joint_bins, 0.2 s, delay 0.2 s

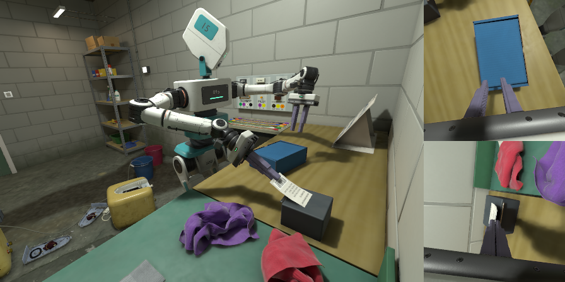R joints 89 54 -104 101 -153 40 -14, 678 -254 119, 85 11 -51, -50 -6 -86, 0. L joints 89 29 -72 70 96 -98 -54, 556 139 170, -3 -25 -97, -99 12 0, 30. Torso joints 333. Base. Camera 959 -747 437, -72 61 -32, 66 75 -6

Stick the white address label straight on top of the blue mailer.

148 123 129 130 167 148 108 0 128 128 128 127 128 128 128 59 128 128 128 128
